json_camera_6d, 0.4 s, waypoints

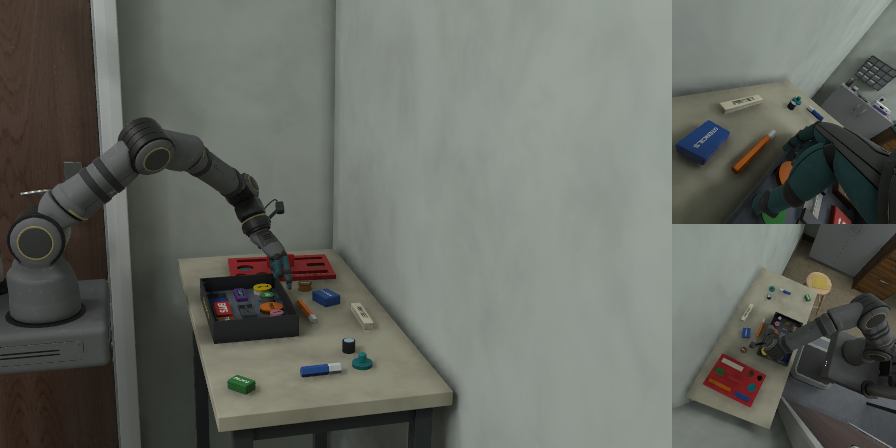R -118 120 1867, 19 91 36, 43 26 -87, 45, tips 13 -1 105, 13 77 105, 6 36 62. Base. Camera 703, 1 -96 -28
{"arm": {"position": [-0.118, 0.120, 1.867], "rotation": [0.884, -0.319, 0.341, 0.427, 0.257, -0.867], "gripper": 0.045, "thumb": [0.013, -0.001, 0.105], "index": [0.013, 0.077, 0.105], "middle": [0.006, 0.036, 0.062]}, "base": [0.000, 0.000, 0.000]}

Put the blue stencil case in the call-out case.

{"arm": {"position": [-0.032, 0.125, 1.911], "rotation": [0.770, -0.508, 0.386, 0.556, 0.238, -0.797], "gripper": 0.045, "thumb": [0.013, 0.000, 0.105], "index": [0.013, 0.079, 0.105], "middle": [0.005, 0.036, 0.062]}, "base": [0.000, 0.000, 0.000]}
